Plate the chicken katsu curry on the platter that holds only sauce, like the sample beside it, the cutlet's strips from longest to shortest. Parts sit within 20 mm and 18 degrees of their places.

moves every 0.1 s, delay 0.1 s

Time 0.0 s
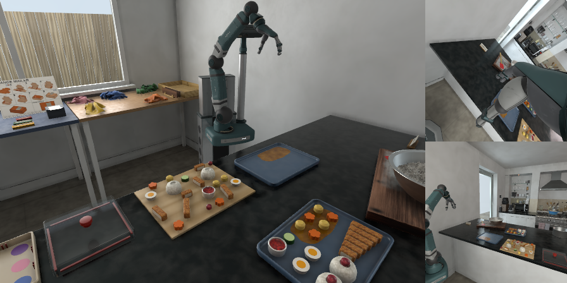C525 R580523588500600500579500439096t515488623i521606624m504606625e510540637

hold
Rm500498500
Ri498500500m500481499
Ri496500500m500456485
Ri495500500m501444462
Rm502458456
Ri498500500m502481468
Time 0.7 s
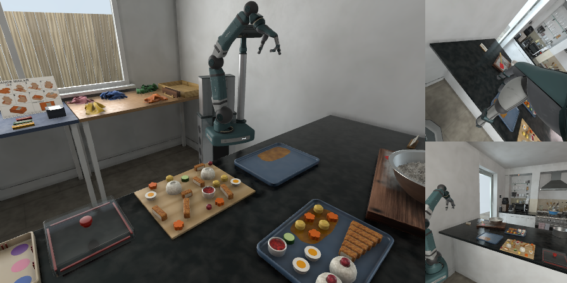C525 R580523588500600500579500439073t515488623i517605624m505548592e510540637

hold
Rm501498493
Rm500500495
R500498500
R500494500e500494500
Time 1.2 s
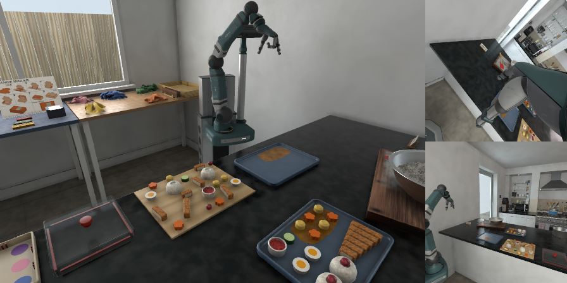C525 R580523588500600500579500439072t515488623i516605624m506543575e510540637

R500488500e499487501
R500482500e499481501
R500477500e501479499
R500473500e504477497
R500473500e504477497
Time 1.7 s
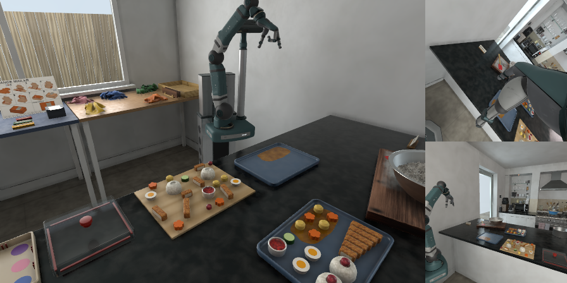C525 R580514588500600500580500439072t515488623i516605624m506544574e510533636

R500477500e501478499
R500479500e500479500
R500480500e499479501
R500480500e499479501
R500479500e500479500
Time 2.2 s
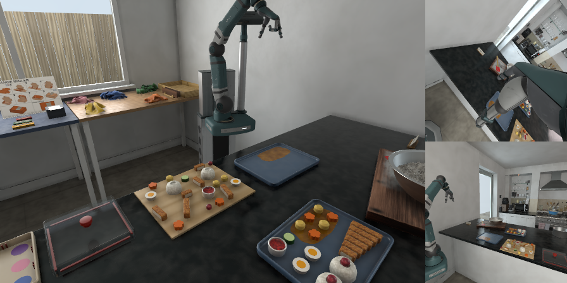C525 R580502588500600500580500439072t515488623i516605624m506544574e511522635

R499480500e500479500
R500480500e500479500
R500479500e500479500
R500479500e500479500
R500479500e500479500
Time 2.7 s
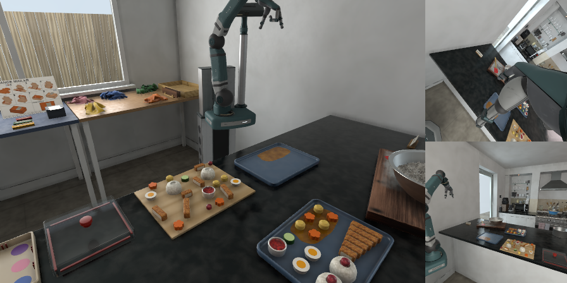C525 R580490588500600500580500439072t515488623i516605624m506544574e511508635

R500479500e500479500
R500479500e500479500
R500480500e499479501
R500483500e497479503
R499488500e495483504
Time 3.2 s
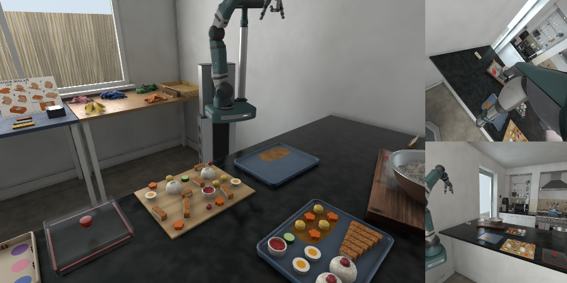C525 R580481588500600500580500439072t515488623i516605624m506544574e511500636

R499494500e497490503
R500498500
hold
hold
hold
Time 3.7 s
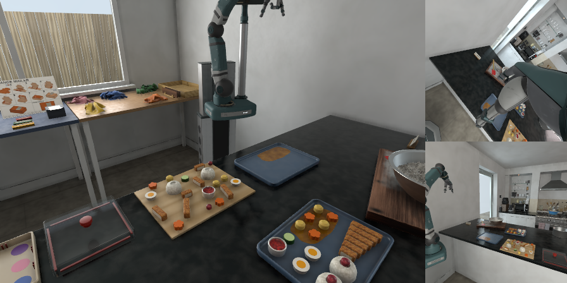C525 R580478588500600500580500439072t515488623i516605624m506544574e509495637

B500500499
B500500494
B500500485
B500500474
R499500499 B500500465
B500500457
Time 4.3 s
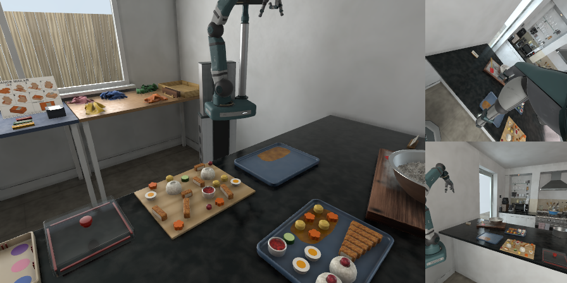C525 R578478585500600500576500435072t515488623i516605624m506544574e509495637

B500500449
B500500442
B500500435
B500500430
B500500425
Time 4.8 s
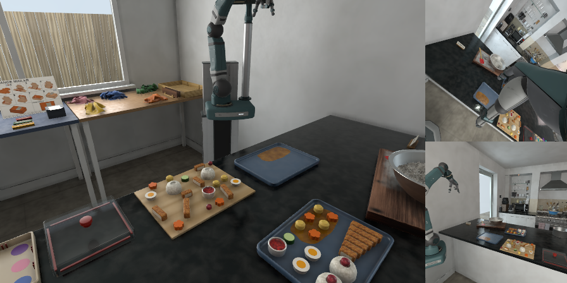C525 R563478573500600500559500420072t515488623i516605624m506544574e509495639

B500500420
B500500417
B500500415
B500500415
B500500415
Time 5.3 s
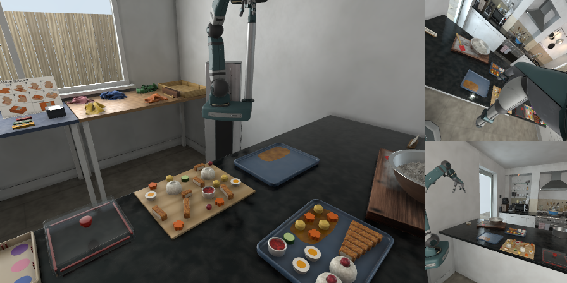C525 R541478563500600500533500406072t515488623i516605624m506544574e509495642

B500500416
B500500417
B500500421
B500500425
B500500431
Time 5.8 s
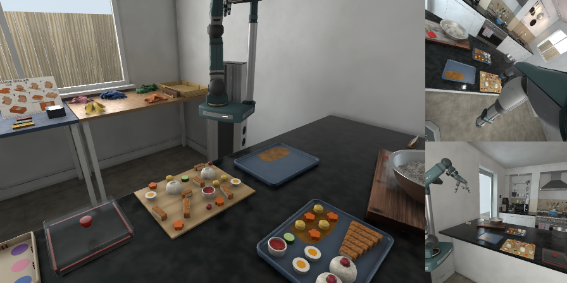C525 R517478559500600500504500400072t515488623i516605624m506544574e510495645

B500500437
B500500444
B500500451
B500500459
B500500468
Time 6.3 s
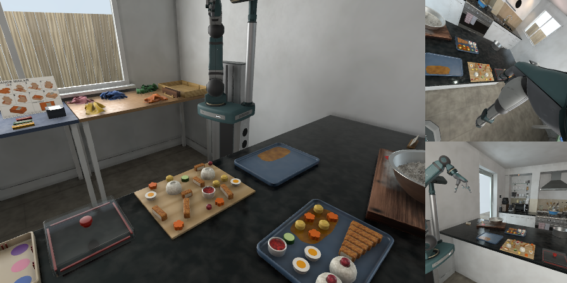C525 R502478561500600500484500401072t515488623i516605624m506544574e511495647

B500500477
B500500487
B501500495
B507500500
R500500499 B518500501
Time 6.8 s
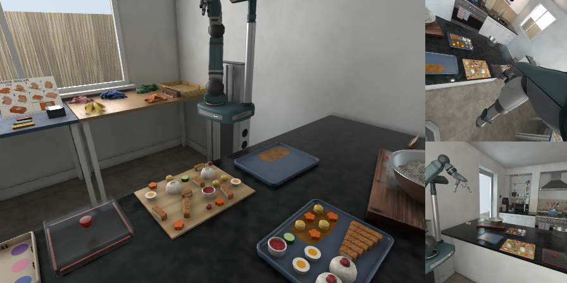C525 R498478562500600500480500402072t515488623i516605624m506544574e511495647

B530500501
B541500500
B550500500
B557500501
B563500501
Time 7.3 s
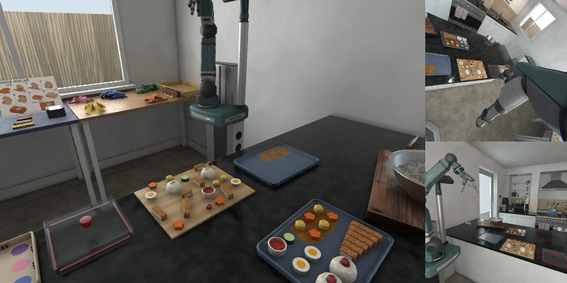C525 R484478548500600500480500402072t515488623i516605624m506544574e499495635

B567500501
B569500500
B569500500
B566500500
B562500501
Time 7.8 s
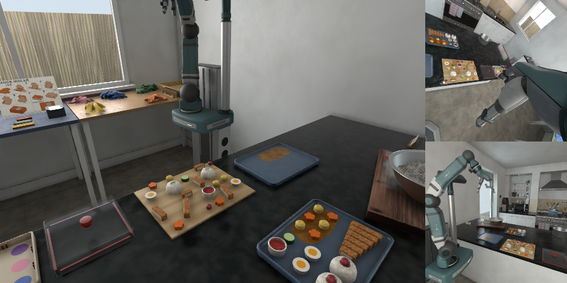C525 R459479523500600500480500402072t515488623i516605624m506544574e474495611

B555500501
B547500501
B537500500
B526500500
B515500500
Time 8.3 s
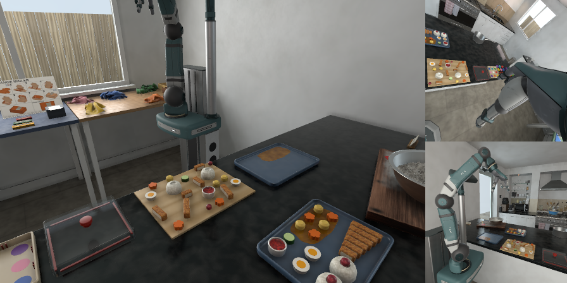C525 R440479505501600500480500402072t515488623i516605624m506544574e453495590

B505500502
B501500509
B501500520
B504500532
R499500499 B505500542
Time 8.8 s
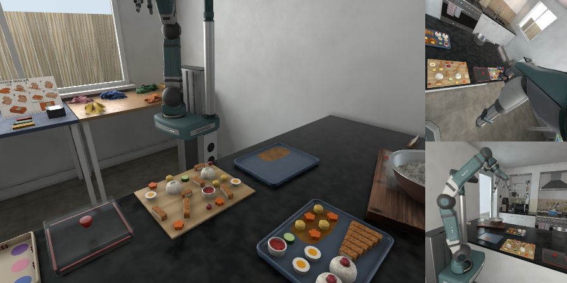C525 R442478504500600500484500401072t515488623i516605624m506544574e451495589

B506500552
B507500560
R501500500 B509501568
B509501574
B509501578
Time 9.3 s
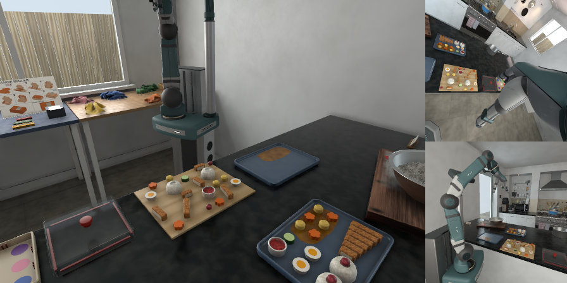C525 R459478498501600500508500400072t515488623i516605624m506544574e447495583

B510501580
B510501582
B510501582
B510501580
B509501576
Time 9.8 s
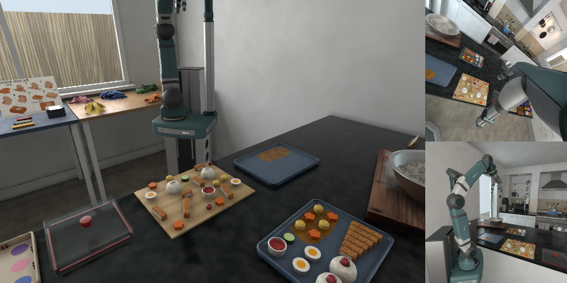C525 R480478498501600500537500407072t515488623i516605624m506544574e445495576

R500500500 B508501571
B508501564
B507501556
B506500548
B504500538
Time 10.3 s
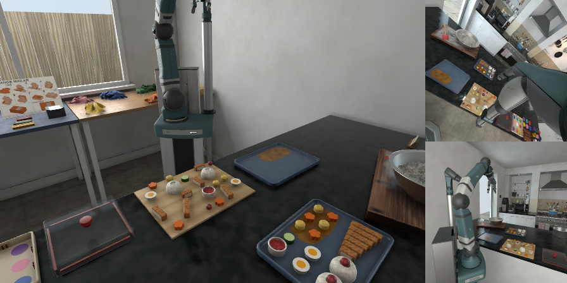C525 R495478501501600500555500417072t515488623i516605624m506544574e444495571

B503500527
R499500500 B502500516
hold
hold
hold
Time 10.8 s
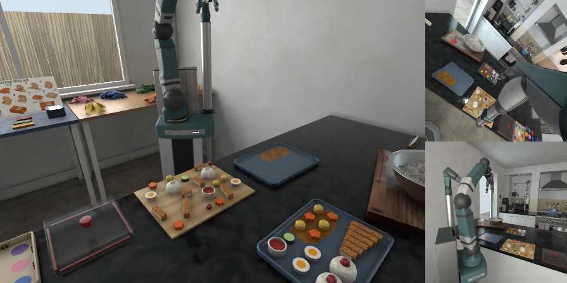C525 R500478503500600500561500421072t515488623i516605624m506544574e444495568

R502509490500502500500t500503501i499497501
R504519477501505500500t500512501i499489501
R504533463501508500500t500511501i500489501
R501544454502511500500t500513500i500487500
R494550452502513500500t500511500i500488500
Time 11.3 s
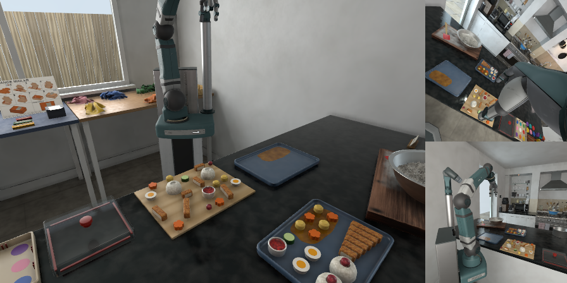C525 R502491490501600502552502415053t515500624i515593625m506544574e446495569

R488552451501513500500t500512500i500487500
R485552450501513500500t500514500i500487500
R484551448501513499500t500512500i500494500
R481551447501513499500t500504500i500495500
R477550448501513500500t500502500i500496500
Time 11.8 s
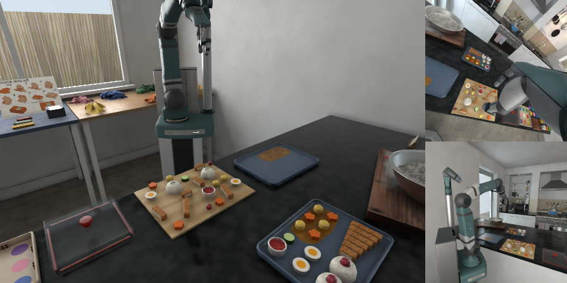C525 R496518464503600506531505405029t515517624i515578625m506544574e451494565

R473549449501513500500t500502500i500497500
R471548450501512499500i500497500
R468548451501512499500t501513498i501487498m500500498
R466546453501512499500t500504499i500496499m500500499
R468540461501510500500t500499500i500503500m500500501
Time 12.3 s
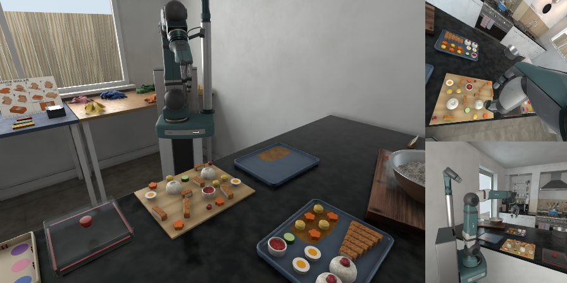C525 R483540442505600508512508401017t516523624i516568625m506544573e455493554

R473531470500508500500
R483517483m500500501
R492506494499502500500
hold
hold
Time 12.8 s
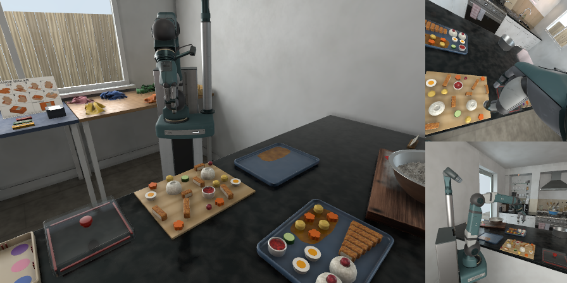C525 R475551431506599509502508400024t515520624i515574625m506543574e456494543

hold
hold
R497513501t500503500i500499500
R494528503499499501500t500509499i500493499m500500498
R490547505498499502500t500504500i500498500m500500499
R487559507497498502500t501509499i501492499m500500498
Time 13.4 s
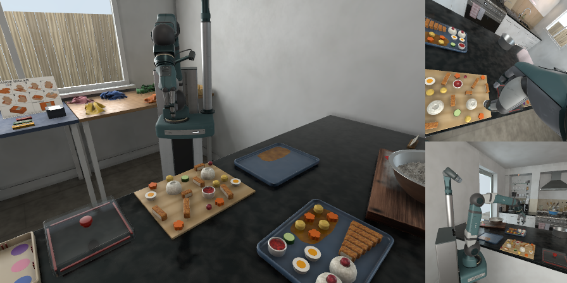C525 R473559432505600507503507400018t515524624i515571625m506543573e456494544

R485567508497498503500t500495501i500502501m500500501
R484569508497499503500
R485569508497499503500
R485567508497499503500
R486557507497499503500t500499500
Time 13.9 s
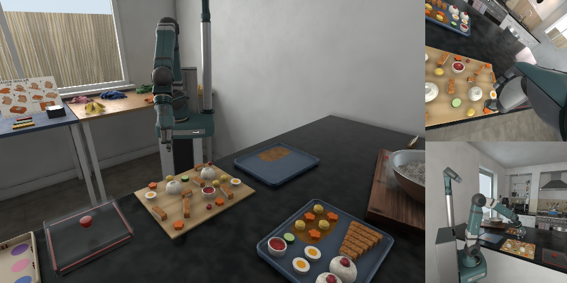C525 R466590435501600503505503400021t515521625i516572626m506543574e456495540

R489545506
R494525504
hold
R499500500
hold
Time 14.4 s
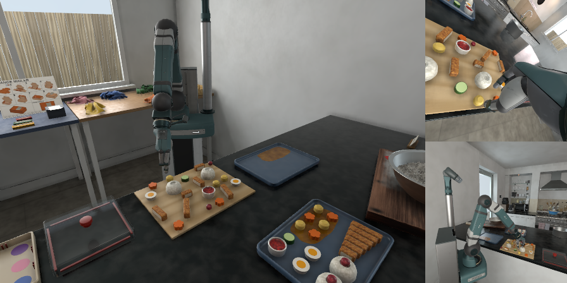C525 R462609438498600500506500400022t515521625i516572626m506543574e456497531

hold
hold
hold
R500500499
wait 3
R501506503
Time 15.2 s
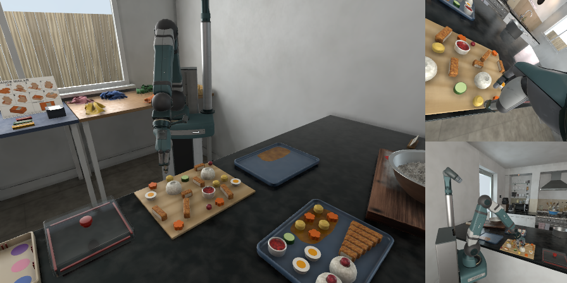C525 R462609437498600500506500400022t515521625i516572626m506543574e456497531

R502513506500499500500
R502520506
R501524505
R501524503
R500519501
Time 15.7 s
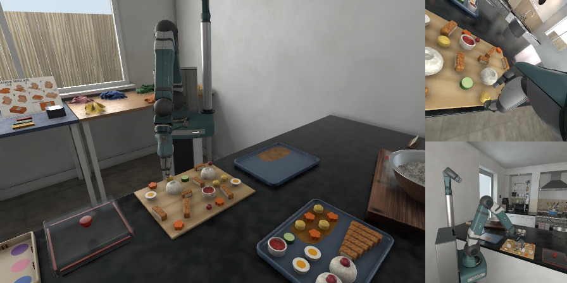C525 R462617440498600500506500400022t515521625i516572626m506543574e456498527

R500512500
R500506500
hold
hold
hold
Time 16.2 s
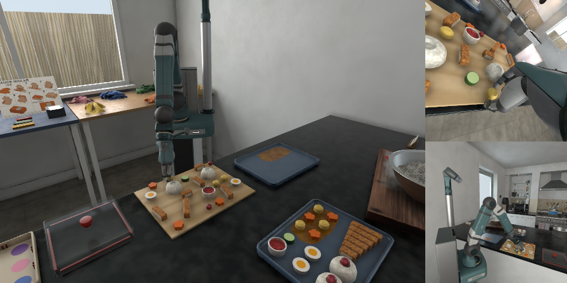C525 R463623440498600500506500400022t515521625i516572626m506543574e456500522

Rt500506500i500495500
hold
Rt500506500i500495500
Rt500505500i500494500
Rt500505500i500495500
Rt500505500
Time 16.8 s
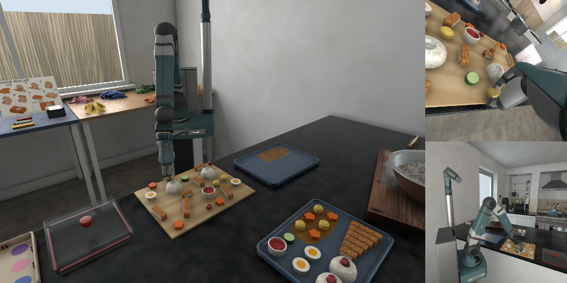C525 R463623440498600500506500400012t515528625i516566626m506543574e456500522

Rt500504499i500496499m500500499
Ri500495498m500500497
R500493500
R500481500m500500497
R510472506499497500500i500497499m500500497
R529471516500492500500
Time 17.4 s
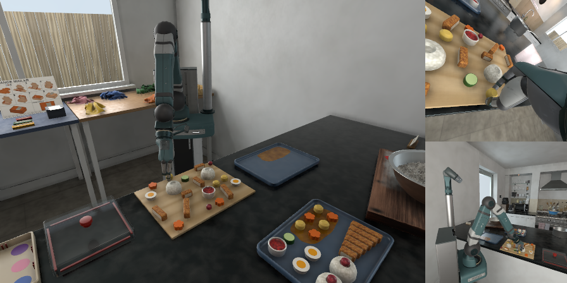C525 R463619440498600500506500400012t515528625i515565625m506544571e456499525

R546479524500487500500
R557490529500484500500
R562499533501483500500
R564501534501482500500
R566501534500481499500
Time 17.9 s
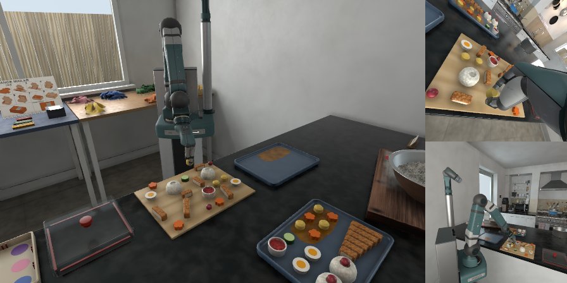C525 R484611452497600499528500404012t515528625i515565625m506544569e459495539

R566502534500481499500
R567502535501481499500
R567502535501481499500
R567501535500481499500
R567501536500481499500
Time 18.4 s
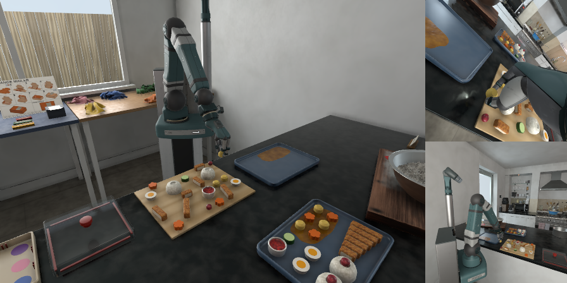C525 R520611470498600498561500421012t515528625i515565625m506544569e465495541

R567501537501482499500
R566502536501483500500
R566502536500483499500
R566502537500484499500
R565501537501485499500
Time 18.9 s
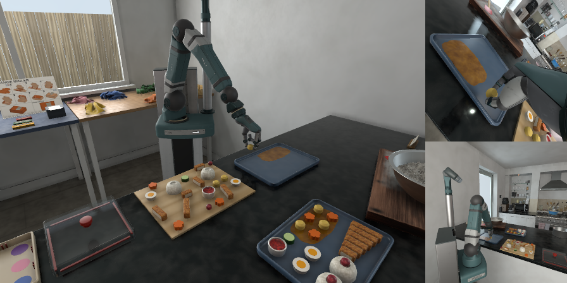C525 R549612485498600498581500441011t515528625i515565625m506544569e475497539

R565501537501486499500
R560501534500488499500
R550502529500490499500
R534501521500494499500
R516501511
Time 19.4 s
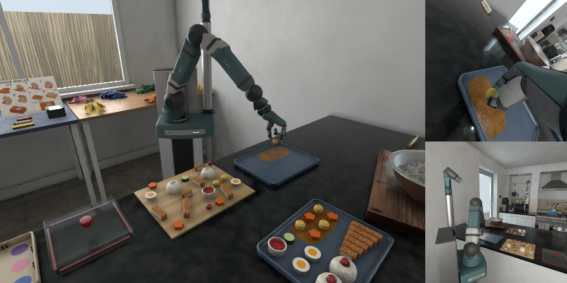C525 R579612501498600497592500461011t515528625i515565625m506544569e490503539

R505500505500499499500
R501500502t499505499m500500499
hold
hold
hold
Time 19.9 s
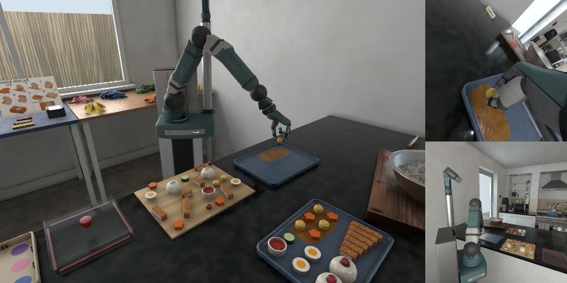C525 R583612504499600498593500464011t514528625i515565625m506544568e492504539

hold
hold
R500510504
R500519506500499500500
R501524505
R501522502
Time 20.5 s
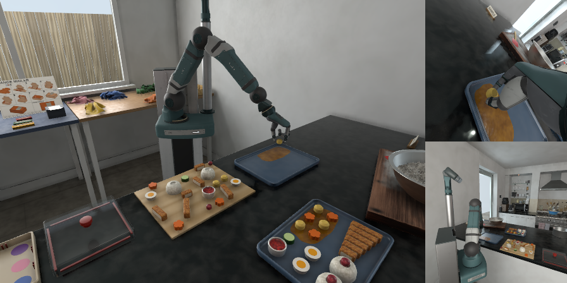C525 R583616505499600498593500464011t514528625i515566625m506544568e494505539

R500515501
R500507500500500500500
hold
hold
hold
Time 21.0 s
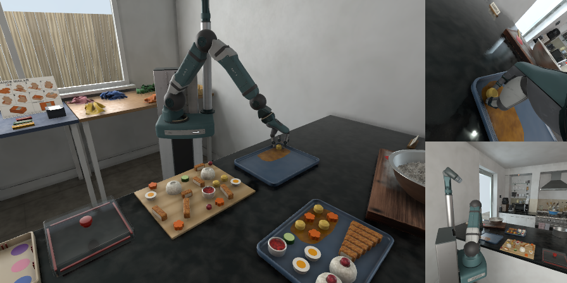C525 R583623506499600498594500465011t514528625i515566625m506544568e498507537

Rt501502500i501498500
Rt500501500i500499500
Rt500498500i500502500
Rt500496500i500504500
hold
